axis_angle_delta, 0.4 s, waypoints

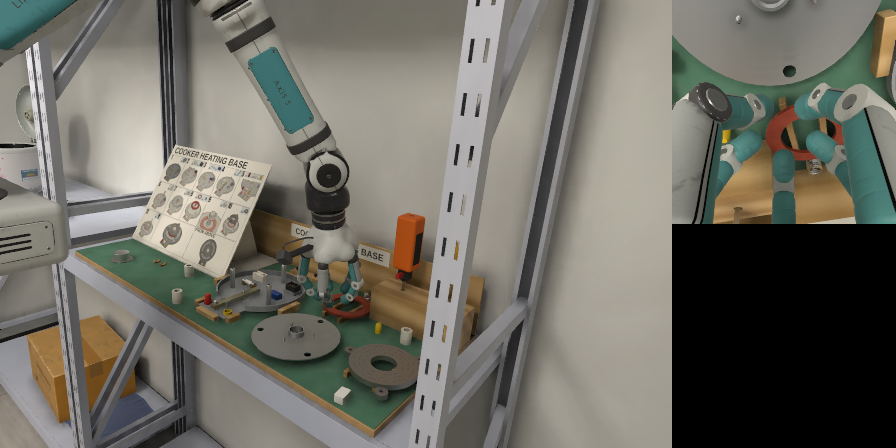R 569 -236 89, 21 2 -98, 90 38 20, 37, tips 0 -26 147, 25 -8 146, 15 22 146, -16 21 146, -25 -8 147. Base. Camera -56 -703 451, 77 58 -28, 62 -78 6

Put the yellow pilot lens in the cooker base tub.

position: 2.7 -8.2 -1.9; rotation: 0.24 -0.19 -0.95 17.4; gripper: 3.6; thumb: 0.0 0.0 0.0; index: 0.0 0.0 0.0; middle: 0.0 0.0 0.0; ring: 0.0 -0.1 0.0; little: 0.0 0.0 0.0
